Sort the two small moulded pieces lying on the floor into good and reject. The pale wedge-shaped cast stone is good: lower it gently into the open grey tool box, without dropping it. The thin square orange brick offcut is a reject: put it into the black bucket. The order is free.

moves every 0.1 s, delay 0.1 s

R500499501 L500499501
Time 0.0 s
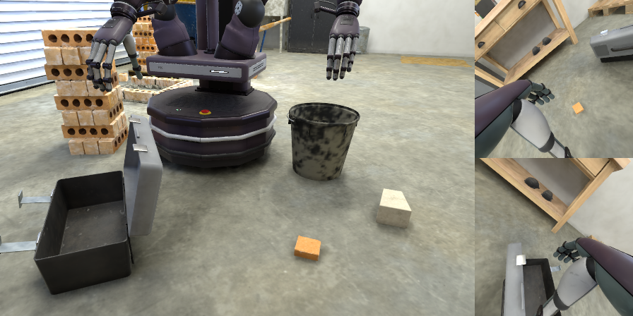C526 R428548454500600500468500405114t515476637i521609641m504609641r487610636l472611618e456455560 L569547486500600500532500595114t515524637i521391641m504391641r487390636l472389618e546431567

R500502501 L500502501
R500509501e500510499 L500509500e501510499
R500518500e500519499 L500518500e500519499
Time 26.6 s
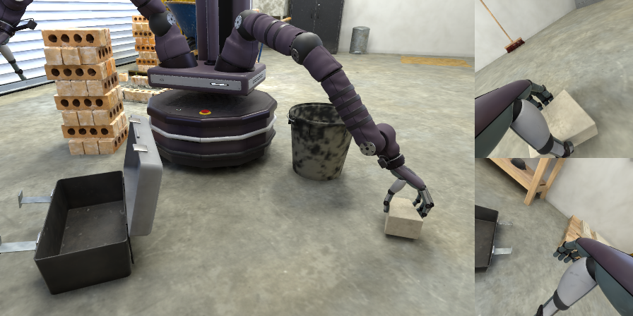C526 R314560504500600500468500405114t515476637i521609641m504609641r487610636l472611618e371455586 L631651458494599486410500543074t518503640i520411641m504415640r486421637l467429622e554535511

hold
hold
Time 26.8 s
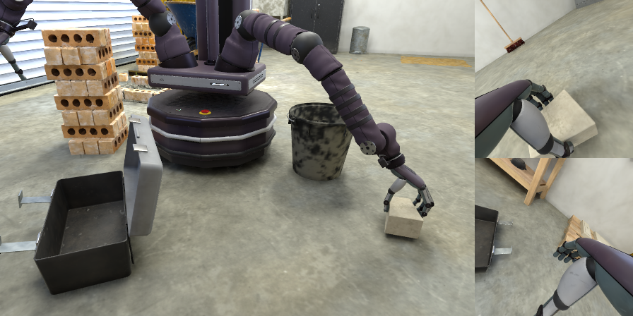C526 R314560504500600500468500405114t515476637i521609641m504609641r487610636l472611618e371455586 L631650458494599486410500543074t518503640i520411641m504415640r486421637l467429622e554533511

L500490500500501500500
L499486500500502500500
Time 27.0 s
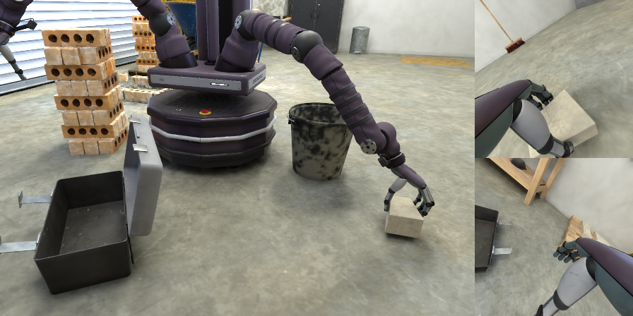C526 R314560504500600500468500405114t515476637i521609641m504609641r487610636l472611618e371455586 L631650458494599486410500543074t518503640i520411641m504415640r486421637l467429622e554533511

L496478500499503500500
L491474501499503500500
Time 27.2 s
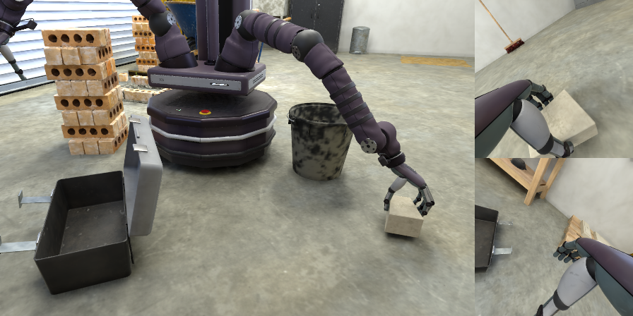C526 R314560504500600500468500405114t515476637i521609641m504609641r487610636l472611618e371455586 L631649458494599486410500544074t518503640i520411641m504415640r486421637l467429622e555532511

L482469502499504500500
L473466502499505500500
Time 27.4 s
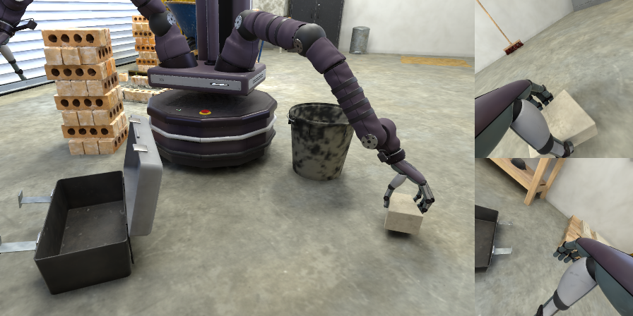C526 R314560504500600500468500405114t515476637i521609641m504609641r487610636l472611618e371455586 L629644458493599485411501546074t518503640i520411641m504415640r486421637l467429622e556523511

L462464503498506500500
L455463504498506500500
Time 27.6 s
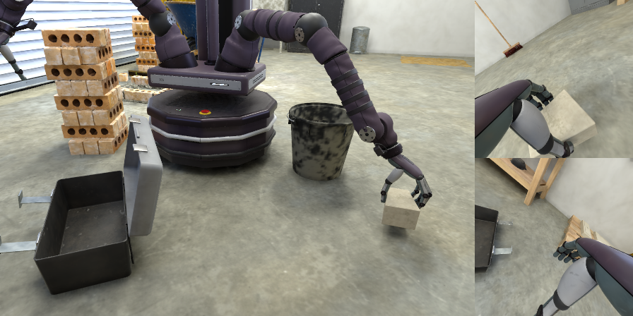C526 R314560504500600500468500405114t515476637i521609641m504609641r487610636l472611618e371455586 L626641459493599485412501548074t518503640i520411641m504415640r486421637l467429622e556519511

L448463505498505500500
L443464505499505500500
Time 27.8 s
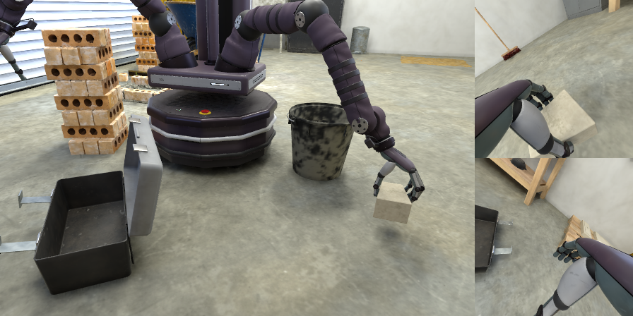C526 R314560504500600500468500405114t515476637i521609641m504609641r487610636l472611618e371455586 L616634459493598484414502552074t518503640i520411641m504415640r486421637l467429622e554504512

L439466505499505500500
L437467506499504501500
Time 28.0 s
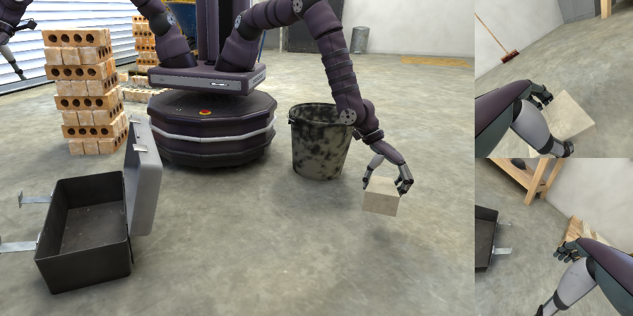C526 R314560504500600500468500405114t515476637i521609641m504609641r487610636l472611618e371455586 L606628460493598483416503554074t518503640i520411641m504415640r486421637l467429622e550496512

L437468506499503501500
L437468506499503501500
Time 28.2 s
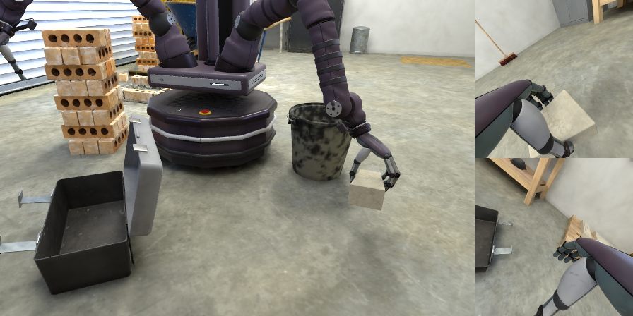C526 R314560504500600500468500405114t515476637i521609641m504609641r487610636l472611618e371455586 L595624461493598483417504556074t518503640i520411641m504415640r486421637l467429622e545489513

L438469506500503500500e468467505
L438469506500503500500e467468507
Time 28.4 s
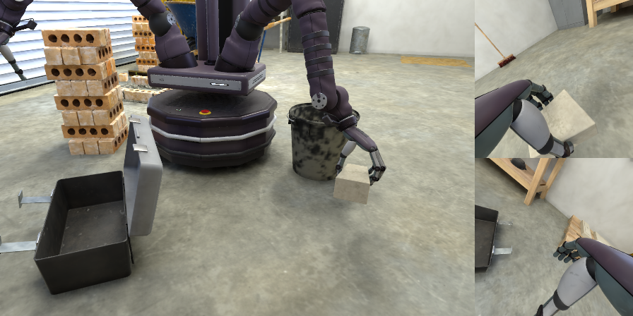C526 R314560504500600500468500405114t515476637i521609641m504609641r487610636l472611618e371455586 L584619462492598482418504557074t518503640i520411641m504416640r486421637l467429622e539482514

L438468505500503500500
L437467504500503501500
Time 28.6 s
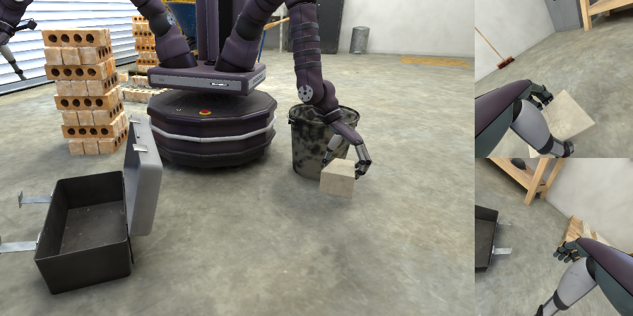C526 R314560504500600500468500405114t515476637i521609641m504609641r487610636l472611618e371455586 L573614463492598482419504559074t518503640i520411641m504416640r486421637l467429622e533477515

L438467504500503501500
L439467504500503500500
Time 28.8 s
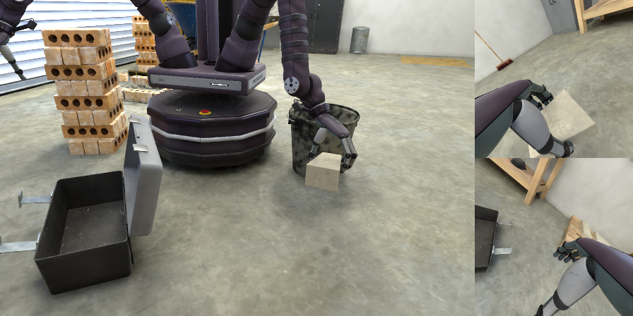C526 R314560504500600500468500405114t515476637i521609641m504609641r487610636l472611618e371455586 L562609463492598482420504560074t518503640i520411641m504416640r486421637l467429622e526471517

L439466504500504500500
L438466504500504500500
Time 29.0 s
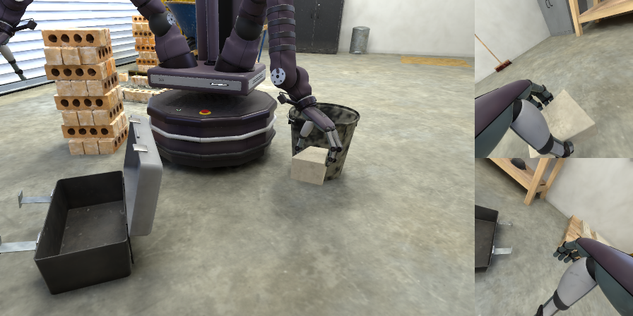C526 R314560504500600500468500405114t515476637i521609641m504609641r487610636l472611618e371455586 L552604464492598482421505561074t518503640i520411641m504416640r486421637l467429622e519466520

L438465504500504500500
L439465503500504500500e469477524
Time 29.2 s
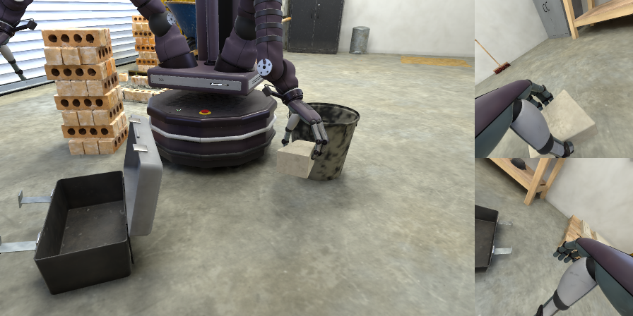C526 R314560504500600500468500405114t515476637i521609641m504609641r487610636l472611618e371455586 L541599464491598482423505563074t518503640i520411641m504416640r486421637l467429622e513462523

L440464503500504501500
L440464503500505501500
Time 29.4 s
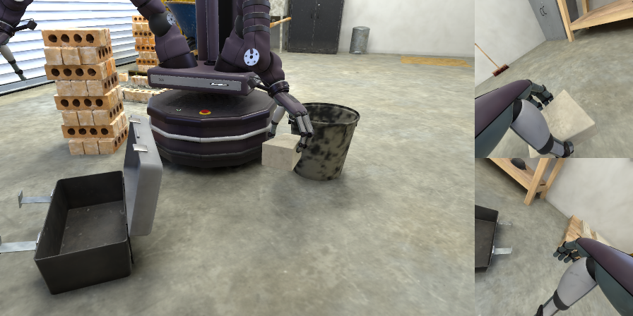C526 R314560504500600500468500405114t515476637i521609641m504609641r487610636l472611618e371455586 L530594465491598482424505565074t518503640i520411641m504416640r486421637l467429622e508457528

L439463503500505501500
L440463502500506500500
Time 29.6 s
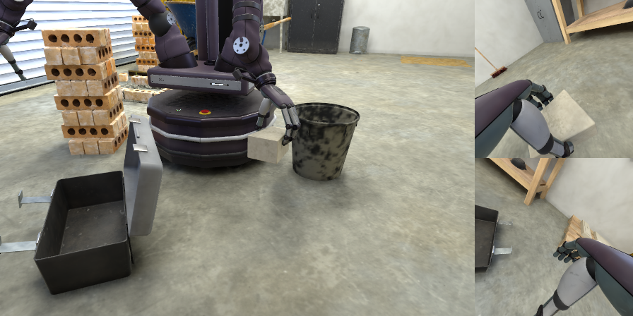C526 R314560504500600500468500405114t515476637i521609641m504609641r487610636l472611618e371455586 L520588465490598482426505567074t518503640i520411641m504416640r486421637l467429622e505453533

L440463502501506500500
L441462502501506500500
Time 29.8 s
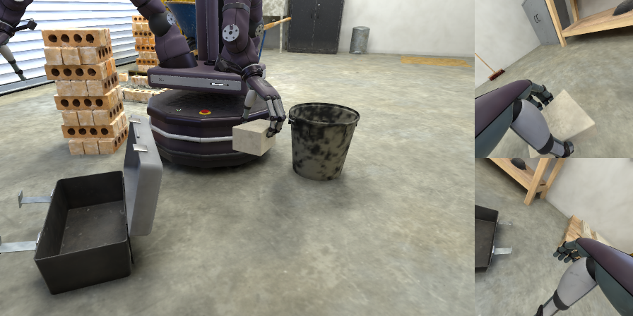C526 R314561504500600500468500405114t515476637i521609641m504609641r487610636l472611618e371455586 L512584465490598482427505569074t518503640i520411641m504416640r486421637l467429622e504451535

L440462503501506501500
L440462503500506501500
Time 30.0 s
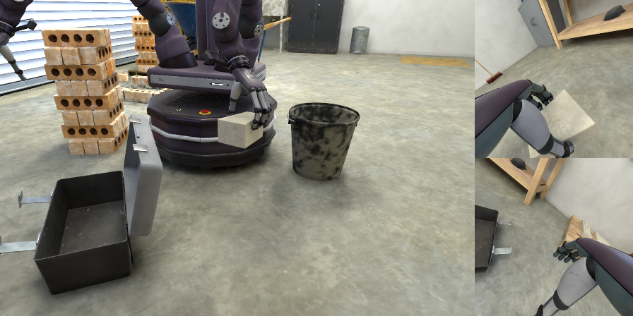C526 R314561504500600500468500405114t515476637i521609641m504609641r487610636l472611618e371455586 L499576466490598483430505572074t518503640i520411641m504416640r486421637l467429622e504447541

L439464503500506501500
L439466502500506501500
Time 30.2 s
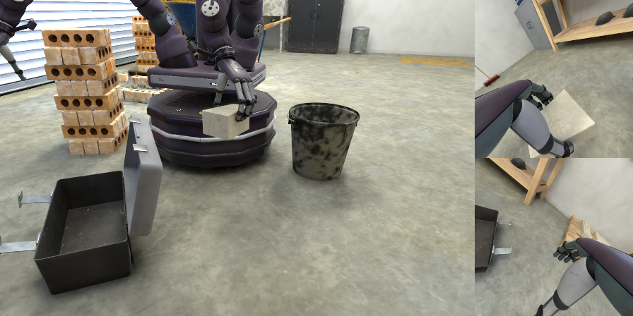C526 R314561504500600500468500405114t515476637i521609641m504609641r487610636l472611618e371455586 L491572466489598484432505573074t518503640i520411641m504416640r486421637l467429622e504446543

L438469502500506501500
L437471502500506501500
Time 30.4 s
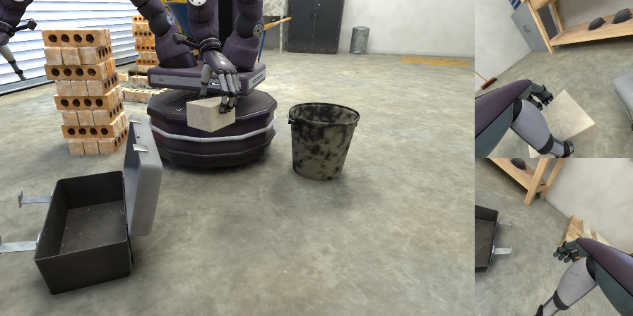C526 R313561504500600500468500405114t515476637i521609641m504609641r487610636l472611618e371455586 L478566466488598484436505576074t518503640i520411641m504416640r486421637l467429622e503445545

L436473503500506501500
L435475503500506501500
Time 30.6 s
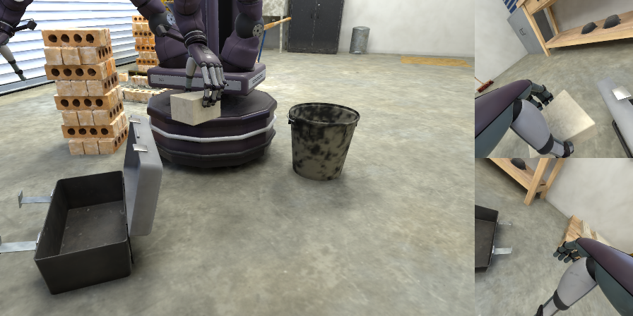C526 R313561504500600500468500405114t515476637i521609641m504609641r487610636l472611618e371455586 L467562466487598485438504578074t518503640i520411641m504416640r486421637l467429622e500445545

L434478503500506500500
L434481502500506500500e470509497
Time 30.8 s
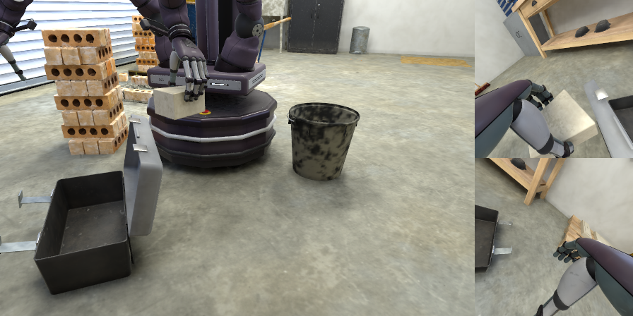C526 R313561504500600500468500405114t515476637i521609641m504609641r487610636l472611618e371455586 L458559467487598485440504580074t518503640i520411641m504416640r486421637l467429622e498445545

L433485502500506501500e467511496
L433488502500506501500e465514495
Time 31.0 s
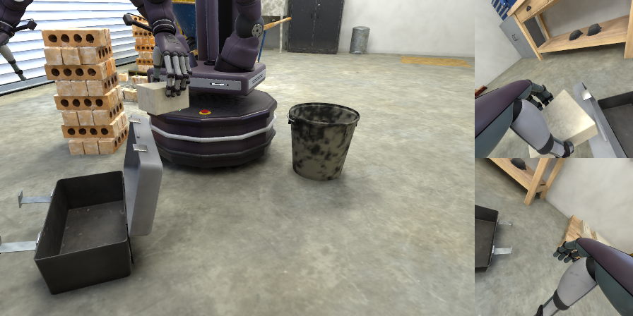C526 R313561504500600500468500405114t515476637i521609641m504609641r487610636l472611618e371455586 L443556467487598486444504583074t518503640i520411641m504416640r486421637l467429622e490448544

L433491502500506501500e464517494
L433495503500506501500
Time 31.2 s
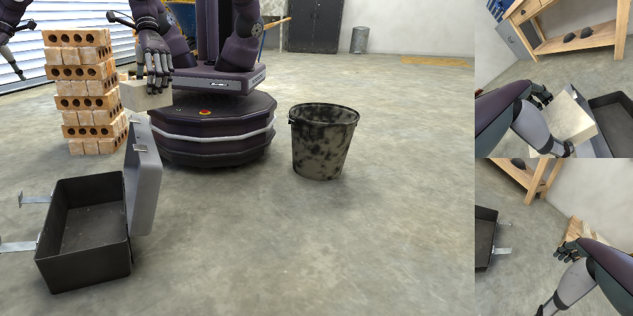C526 R313561504500600500468500405114t515476637i521609641m504609641r487610636l472611618e371455586 L431555467486598487447504584074t518503640i520411641m504416640r486421637l467429622e484451543

L433500502500506501500
L434506502500505501500
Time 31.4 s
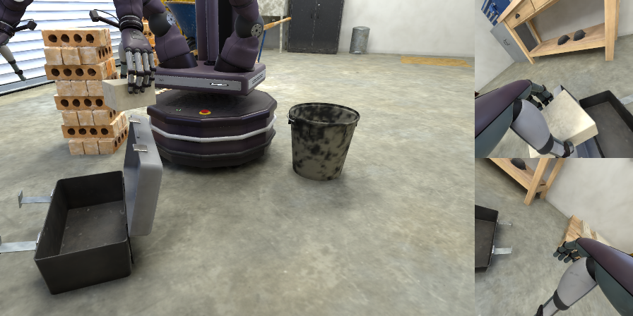C526 R313561504500600500468500405114t515476637i521609641m504609641r487610636l472611618e371455586 L420555467486598487450504586074t518503640i520411641m504416640r486421637l467429622e477454542

L437516501500505501500
L441525502500505501500
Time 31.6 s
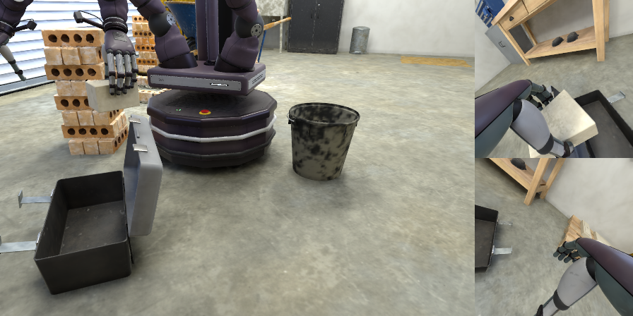C526 R313561504500600500468500405114t515476637i521609641m504609641r487610636l472611618e371455586 L411556468485598488452504588074t518503640i520411641m504416640r486421637l467429622e474457541

L448535501500505501500e458540492
L455543501500504502500
